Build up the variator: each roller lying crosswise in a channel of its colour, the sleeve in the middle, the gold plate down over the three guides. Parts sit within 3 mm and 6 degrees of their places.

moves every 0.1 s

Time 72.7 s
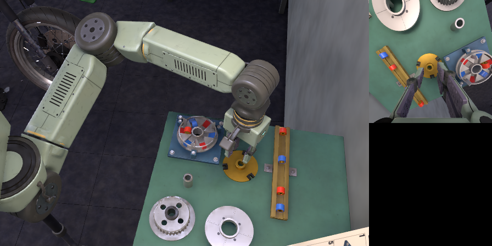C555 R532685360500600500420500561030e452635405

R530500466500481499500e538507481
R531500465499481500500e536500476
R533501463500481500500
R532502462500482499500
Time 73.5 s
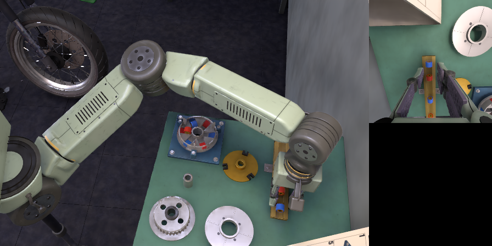C555 R554691335500600500402500520030e479637385

R505517496
R501512499
R500506499
R500502500
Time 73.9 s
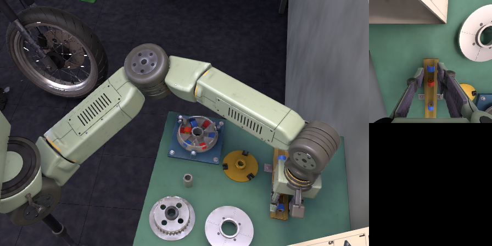C555 R555695334500600500402500518030e480639385

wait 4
R499500501
hold
hold
hold
R499506500
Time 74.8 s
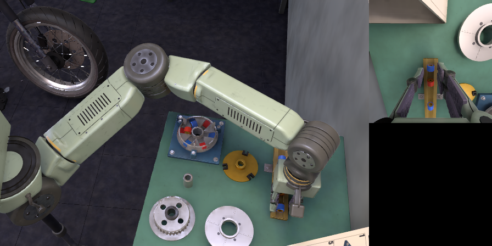C555 R555695334500600500402500519030e480639385

R499512501
R499514501
R500510501500500500485
R500506500
